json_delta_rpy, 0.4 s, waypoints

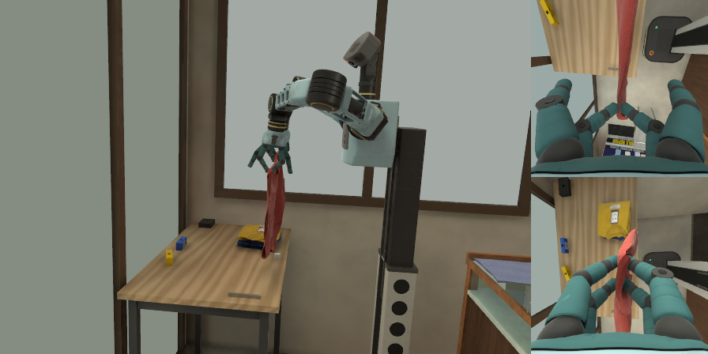R 382 -114 1264, 11 -41 -91, -99 2 -13, 0, tips 19 -5 132, 19 10 132, -19 8 132, -19 -8 132. L 382 170 1254, 12 -8 -99, -99 -4 -12, 112, tips 19 71 129, 19 -70 129, -19 -8 128, -19 8 128. Base. Camera 256 1559 1450, 10 -98 -16, -99 -11 4

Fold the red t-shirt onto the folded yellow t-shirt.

{"right": {"position": {"x": 8.6, "y": 0.4, "z": -45.3}, "rotation": {"roll": 0.1, "pitch": -0.8, "yaw": 0.0}, "thumb": {"thumb_x": -0.6, "thumb_y": 27.7, "thumb_z": -18.7}, "index": {"index_x": 0.0, "index_y": -40.2, "index_z": -29.0}, "middle": {"middle_x": 0.0, "middle_y": -38.2, "middle_z": -29.8}, "ring": {"ring_x": 0.0, "ring_y": 37.7, "ring_z": -28.8}}, "left": {"position": {"x": 9.1, "y": 0.5, "z": -45.9}, "rotation": {"roll": 0.3, "pitch": -0.9, "yaw": -0.1}, "thumb": {"thumb_x": -0.1, "thumb_y": 0.0, "thumb_z": 0.0}, "index": {"index_x": 0.0, "index_y": 0.3, "index_z": -0.5}, "middle": {"middle_x": 0.0, "middle_y": 12.5, "middle_z": -6.8}, "ring": {"ring_x": 0.0, "ring_y": -12.5, "ring_z": -6.8}}}
